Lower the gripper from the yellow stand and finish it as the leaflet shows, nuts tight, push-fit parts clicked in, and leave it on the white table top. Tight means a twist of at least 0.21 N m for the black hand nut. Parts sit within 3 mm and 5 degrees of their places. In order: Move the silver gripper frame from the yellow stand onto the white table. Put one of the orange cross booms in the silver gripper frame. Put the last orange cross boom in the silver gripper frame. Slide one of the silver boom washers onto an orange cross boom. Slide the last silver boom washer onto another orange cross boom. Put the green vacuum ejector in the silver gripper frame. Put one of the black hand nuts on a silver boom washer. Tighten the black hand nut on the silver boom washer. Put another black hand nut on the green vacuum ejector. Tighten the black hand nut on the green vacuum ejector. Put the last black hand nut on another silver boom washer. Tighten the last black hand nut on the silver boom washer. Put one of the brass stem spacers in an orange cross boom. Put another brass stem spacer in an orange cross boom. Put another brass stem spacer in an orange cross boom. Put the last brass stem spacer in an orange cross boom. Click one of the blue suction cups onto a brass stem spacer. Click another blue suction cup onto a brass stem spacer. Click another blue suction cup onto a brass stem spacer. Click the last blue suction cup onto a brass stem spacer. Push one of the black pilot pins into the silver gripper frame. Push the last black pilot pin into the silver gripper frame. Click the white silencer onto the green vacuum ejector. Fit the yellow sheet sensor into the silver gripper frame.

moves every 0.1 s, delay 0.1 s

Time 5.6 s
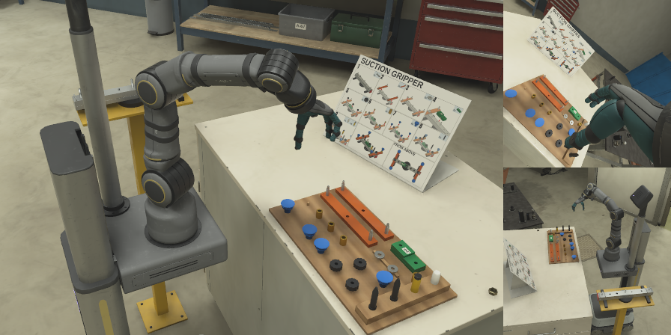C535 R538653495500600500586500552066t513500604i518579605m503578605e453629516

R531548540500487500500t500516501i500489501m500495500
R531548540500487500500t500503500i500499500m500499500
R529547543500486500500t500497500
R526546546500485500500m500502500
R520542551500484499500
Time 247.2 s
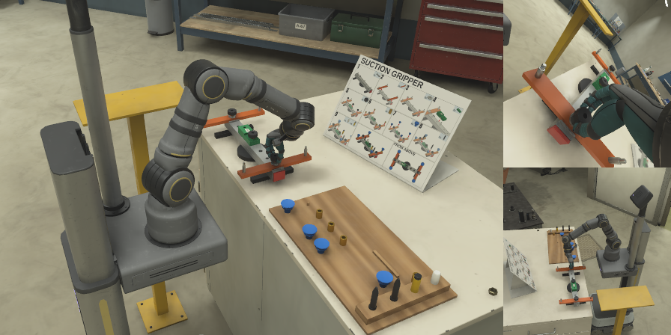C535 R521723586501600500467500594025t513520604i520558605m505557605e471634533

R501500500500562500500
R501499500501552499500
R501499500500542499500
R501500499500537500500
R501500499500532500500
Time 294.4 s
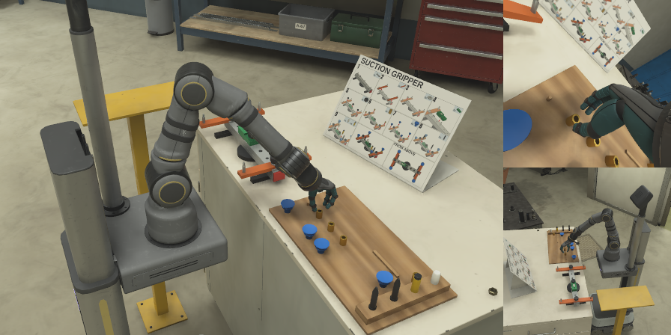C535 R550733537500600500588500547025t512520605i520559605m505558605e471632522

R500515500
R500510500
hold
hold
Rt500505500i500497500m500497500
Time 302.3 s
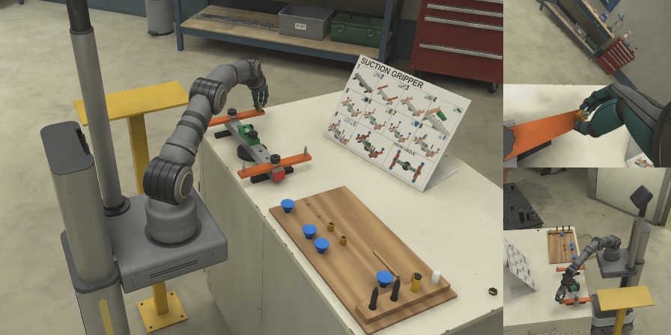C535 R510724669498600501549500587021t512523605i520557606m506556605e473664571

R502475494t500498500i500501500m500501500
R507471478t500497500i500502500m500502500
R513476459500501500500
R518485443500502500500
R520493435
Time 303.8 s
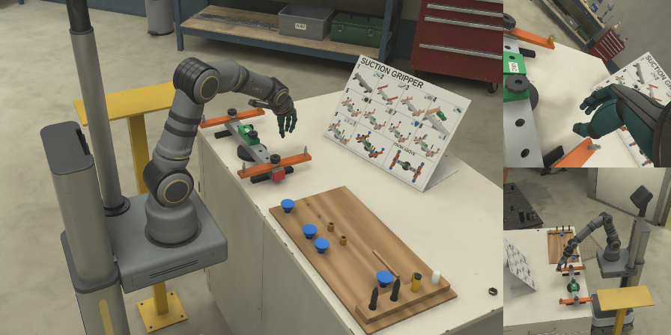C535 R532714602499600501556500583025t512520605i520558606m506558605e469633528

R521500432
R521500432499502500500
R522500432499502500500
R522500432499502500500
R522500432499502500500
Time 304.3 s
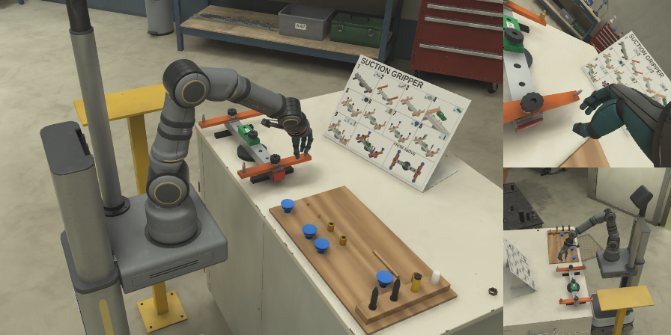C535 R541714573499600501559500581025t512520605i520558606m506558605e465631521

R521500431499502499500
R521500432499503499500
R521503433
R521511435500503500500
R520522439
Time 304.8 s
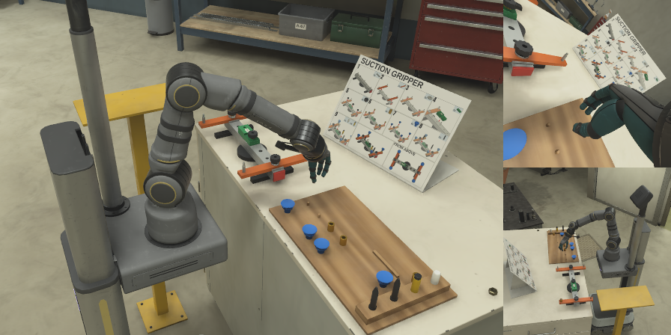C535 R550715544500600500561500579025t512520605i520558606m506558605e468632516

R517531448500502500500
R513535458499502500500
R509533473
R505527485
R502517494
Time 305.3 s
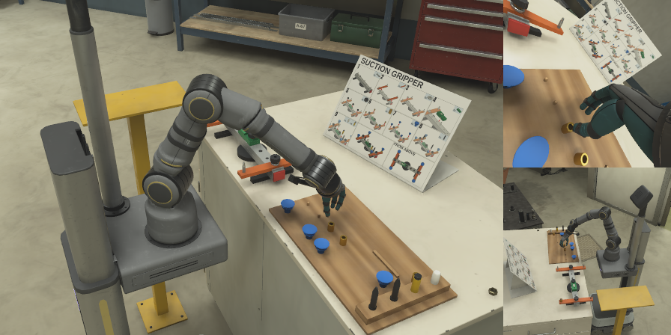C535 R556728525500600500564500577025t512520605i520558606m506558605e479636510

hold
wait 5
R500500501
hold
hold
hold
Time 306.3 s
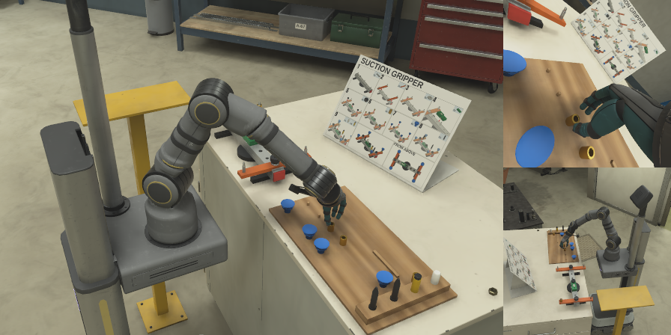C535 R556731524500600500564500577025t512520605i520558606m506558605e480637510

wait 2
R500506500
R500512500
R500517500
R500516500
R500510499
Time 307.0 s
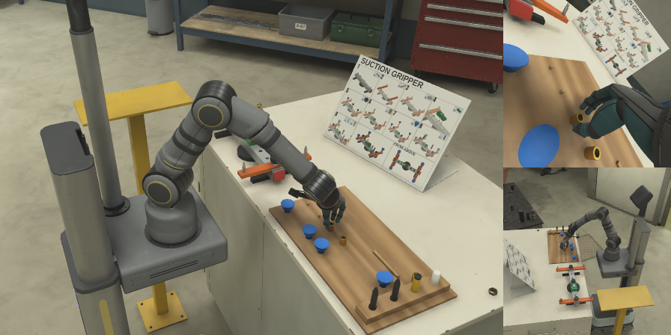C535 R556736524500600500564500577025t512520605i520558606m506558605e483638509

R500505500
hold
Rt501504500i500495500m500497500
Rt501507500i500493500m500495500
Ri500492499m500495500
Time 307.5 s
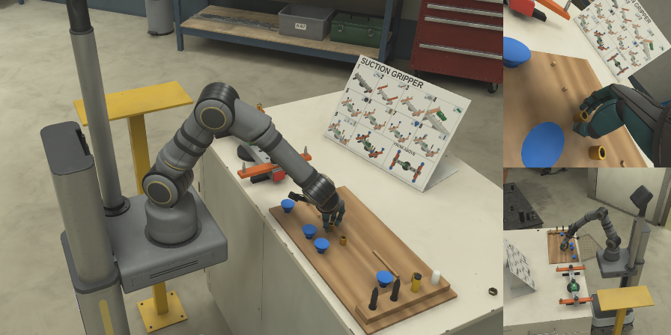C535 R556737524500600500564500577019t513524605i520554606m506556605e483639508

Rt500506500i500492499m500495500
Rt500501500i499498500m500495500
Rm500495500
Rt500505499i499497499m500499499
Rt501510497i499494498m499498498
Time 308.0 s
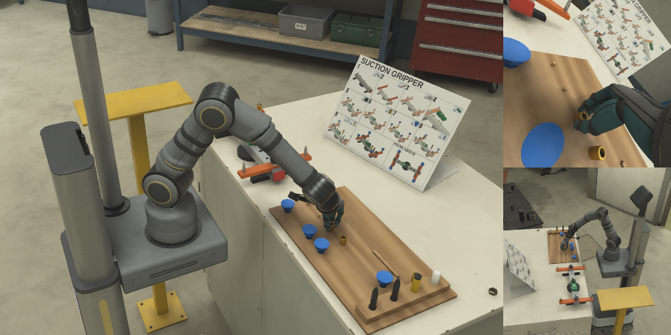C535 R556737524500600500564500577013t513525605i520551606m506551606e483639508

hold
hold
Rt501507498
hold
hold
R500487501t501508498
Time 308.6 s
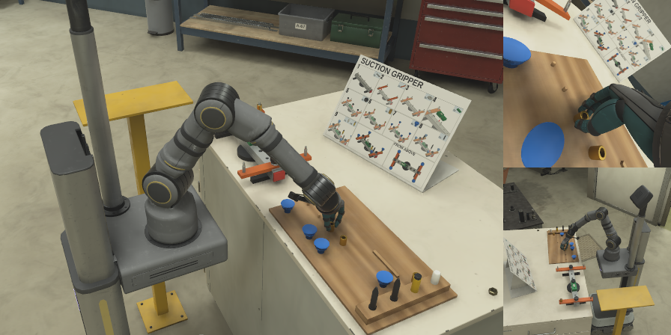C535 R556737524500600500564500577012t512526605i520550606m505551605e483639508

R499473504
R496457515500501500500
R492450526500502500500
R489450539500503501500t501509498
R486456548500503501500i499494498m500497499
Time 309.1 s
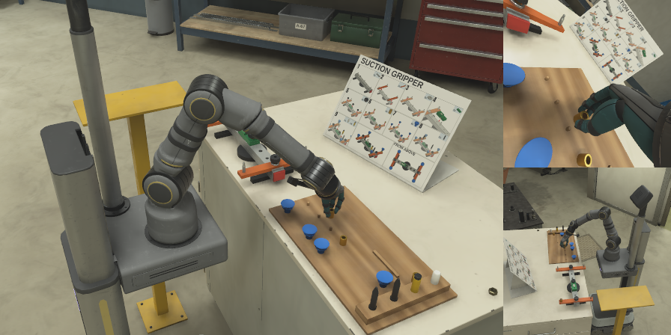C535 R555723530501600500565500576011t512527605i520550606m505551605e472633514

R484470556500503501500t501510497
R482483562501503500500
R481493566501503500500m500496499
R480498567501503500500
R479500567500502500500
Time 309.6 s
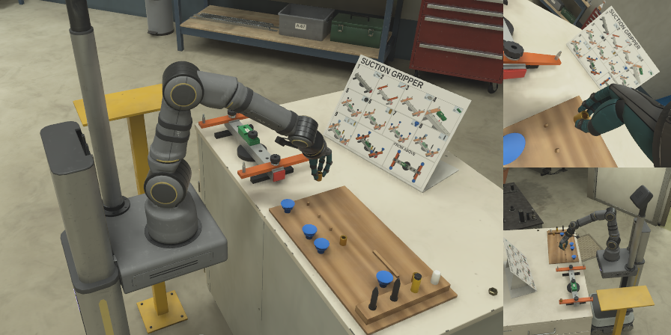C535 R547712555500600500568500573011t512527604i520550606m505551605e463630520

R479499566500502500500
R476499565500503500500
R473499564501503500500
R468498562501503500500
R465498560501503500500
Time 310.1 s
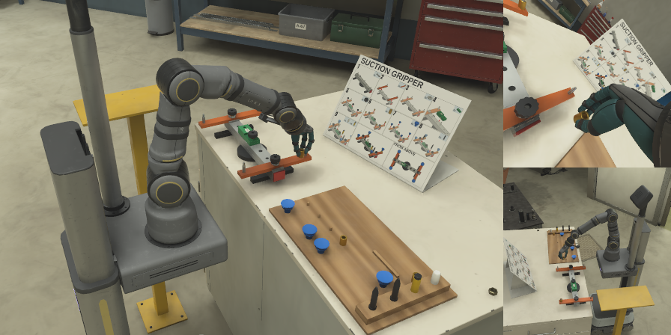C535 R536712583500600499571501570011t512527604i520550606m505551605e462630524

R460498557501503500500
R457497554501503500500
R453497550501503500500
R450497547501503500500
R448497544501503500500
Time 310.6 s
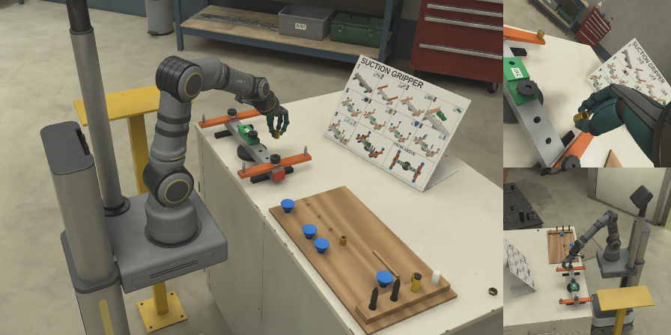C535 R518712607500600500574500568011t512527604i520550606m505551605e461631529

R446496542500503500500
R444496541500503500500
R444496540500503500500
R444496540501503500500
R444496539501503500500
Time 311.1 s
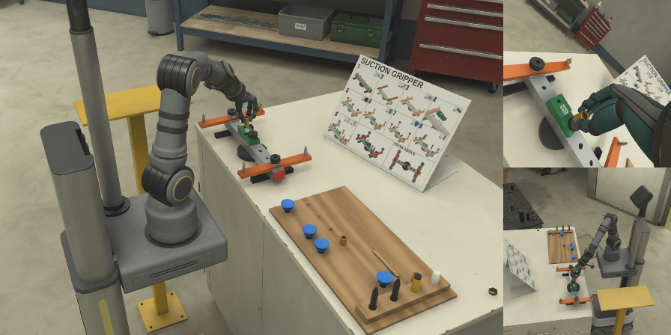C535 R494710626500600500576500564011t512527604i520550606m505551605e460633537

R444496539501503500500
R444497539500503500500
R448497536
R455499531500502501500
R468504521
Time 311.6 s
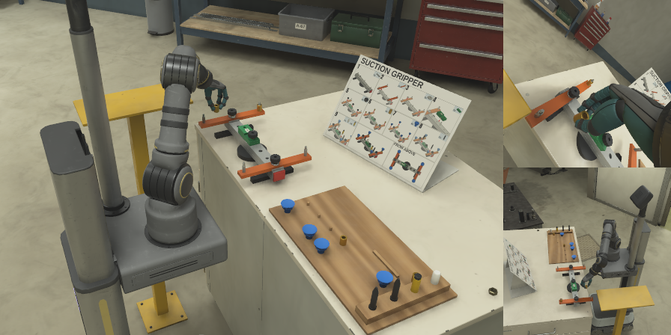C535 R470709642500600500579500561011t512527604i520550606m505551605e459639551

R481510513501501500500
R492510506
hold
hold
hold
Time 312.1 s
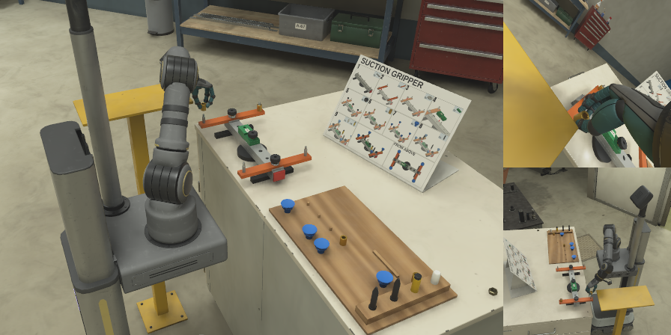C535 R462712647500600500580500560011t512527604i520550606m505551605e457641555

R501499499
hold
hold
R501499499t501509498i499494498m500495498
R501499498
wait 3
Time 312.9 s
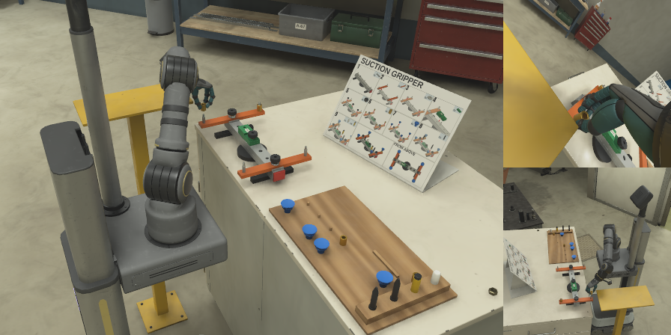C535 R462712647500600500580500560011t512527605i521550606m505551605e457641555

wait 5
R501499499500495500500
R501499499500489500500
R501499499500482500500
R501499499500479501500
R502499499500477501500
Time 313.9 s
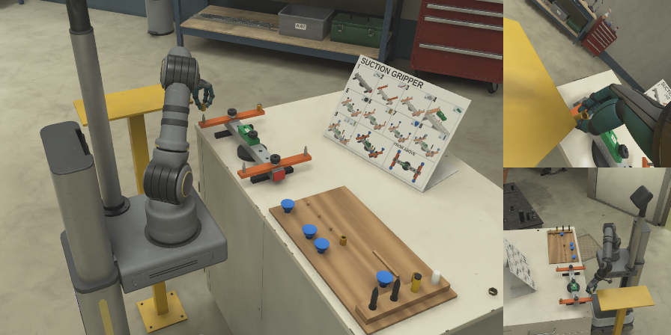C535 R462712647500600500568500573011t512527605i521550606m505551605e459640552

R501499499500477500500
R501499500500477500500
R501499500500477500500
R502499500500477500500
R501499499500476500500
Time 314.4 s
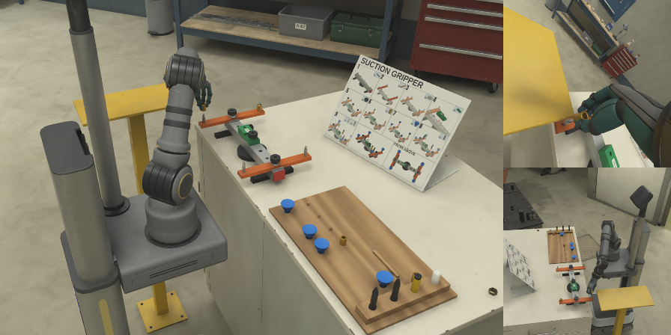C535 R463712647500600500539500592011t512527605i521550606m505551605e463638548

R501499499500476501500e521503494
R501499499500477501500
R502499499500477501500
R501499499501477500500
R501500499500477500500
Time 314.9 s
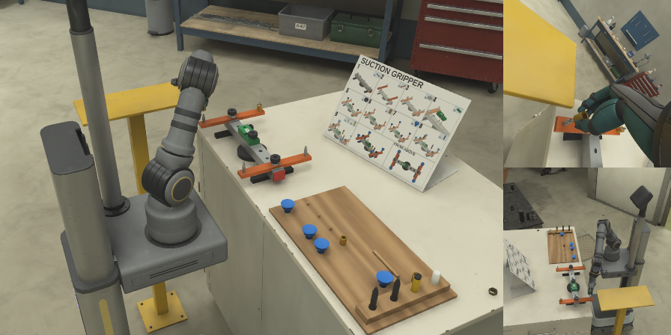C535 R463712647500600500505500600011t512527605i521550606m505551605e472640546

R501499499500478500500
R501499500500481501500
R501499499500485501500
hold
R501499499500496500500
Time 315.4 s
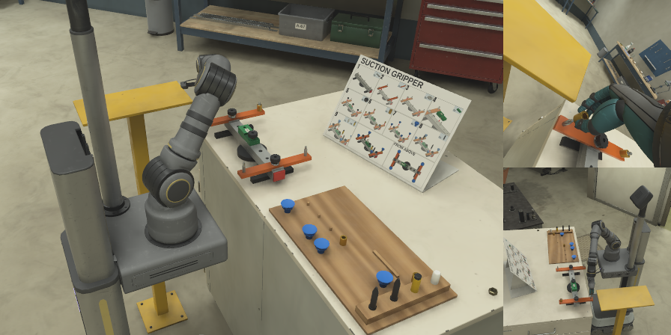C535 R463712647500600500479500598011t512527605i521550606m505551605e481645547

hold
hold
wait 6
R501505500
R500510501499500501500
R500512501498500501500
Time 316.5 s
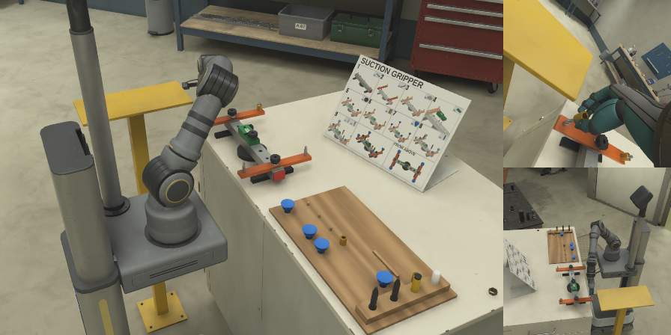C535 R463713647500600499478501598011t512527605i521550606m505551605e482645547

R500511500
R501511499
R501513499
R500515499
R500517499
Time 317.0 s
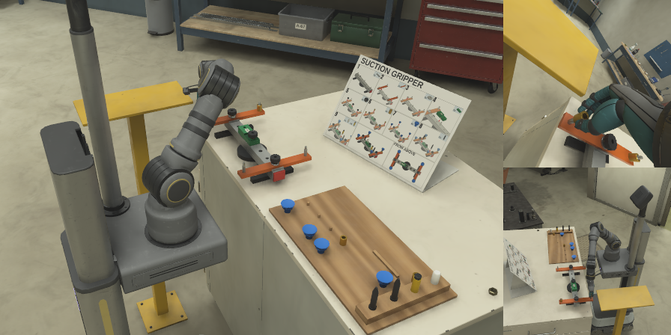C535 R462719647499600498478502598011t512527605i521550606m505551605e482647550

R501516499
R501512499
R501507499
hold
hold
